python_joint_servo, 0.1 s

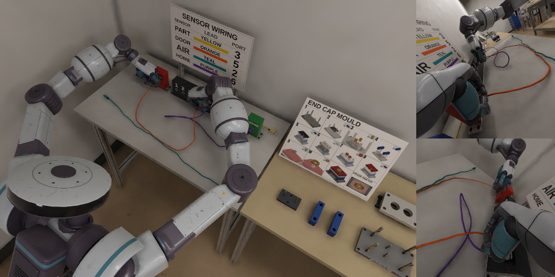R joints 127 20 -82 68 106 -68 -40, 885 72 53, 6 -4 -100, 9 99 -4, 0, tips 24 47 133, 27 68 136, 9 55 82. L joints 118 52 -72 64 128 -78 -71, 874 354 51, 6 -25 -97, -18 95 -26, 0, tips 24 -47 133, 28 -68 136, 9 -55 81. Torso joints 268. Base. Camera 52 -507 1183, 51 31 -80, 58 -82 5
right.servo_j([2.214, 0.342, -1.424, 1.187, 1.845, -1.187, -0.700])
right.gripper.move(0.000)
right.move_thumb(0.024, 0.047, 0.133)
right.move_index(0.027, 0.068, 0.136)
right.move_middle(0.009, 0.055, 0.082)
left.servo_j([2.066, 0.903, -1.250, 1.110, 2.240, -1.365, -1.236])
left.gripper.move(0.000)
left.move_thumb(0.024, -0.047, 0.133)
left.move_index(0.028, -0.068, 0.136)
left.move_middle(0.009, -0.055, 0.081)
torso.move(0.268)
base.move(0.000, 0.000, 0.000)

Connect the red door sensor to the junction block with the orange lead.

right.servo_j([2.214, 0.329, -1.420, 1.158, 1.845, -1.194, -0.716])
right.move_thumb(0.025, 0.051, 0.132)
right.move_index(0.028, 0.064, 0.134)
right.move_middle(0.009, 0.055, 0.083)
left.servo_j([2.071, 0.887, -1.247, 1.080, 2.235, -1.375, -1.243])
left.move_thumb(0.025, -0.050, 0.132)
left.move_index(0.028, -0.065, 0.134)
left.move_middle(0.009, -0.054, 0.081)
